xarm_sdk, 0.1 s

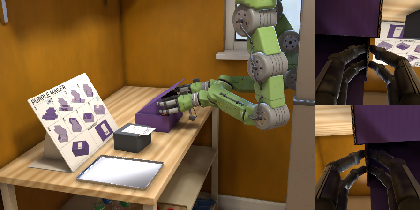R 488 -140 115, 97 0 -24, 1 100 3, 1, tips 18 -10 146, 18 7 147, -18 8 147, -18 -9 147. L 483 72 117, 97 3 -25, -4 100 -3, 1, tips 18 10 146, 18 -7 146, -18 -8 147, -18 9 146. Base. Camera -104 1612 656, 35 -89 -31, -93 -35 -4
right.set_servo_cartesian([488.1, -140.5, 115.3, 172.9, 76.0, 172.6])
right.set_gripper_position(6)
right.move_thumb(18.3, -10.0, 146.5)
right.move_index(18.4, 6.8, 146.5)
right.move_middle(-18.4, 8.3, 146.6)
right.move_ring(-18.4, -8.7, 146.7)
left.set_servo_cartesian([482.6, 71.8, 116.9, -173.2, 75.5, -171.4])
left.set_gripper_position(6)
left.move_thumb(18.2, 9.6, 146.4)
left.move_index(18.4, -7.2, 146.0)
left.move_middle(-18.4, -8.4, 146.6)
left.move_ring(-18.4, 8.5, 146.4)
base.move(0.0, 0.0, 0.0)

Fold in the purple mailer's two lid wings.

right.set_servo_cartesian([484.3, -139.9, 116.8, 172.6, 76.0, 172.3])
right.set_gripper_position(18)
right.move_thumb(18.3, -10.4, 145.9)
right.move_index(18.4, 9.3, 145.5)
right.move_middle(-18.4, 10.2, 145.6)
right.move_ring(-18.4, -10.2, 145.7)
left.set_servo_cartesian([479.1, 72.3, 116.5, -173.4, 75.4, -171.5])
left.set_gripper_position(23)
left.move_thumb(18.2, 11.0, 145.4)
left.move_index(18.4, -8.2, 145.4)
left.move_middle(-18.4, -9.8, 145.5)
left.move_ring(-18.4, 10.0, 145.4)
base.move(0.0, -0.1, 0.0)
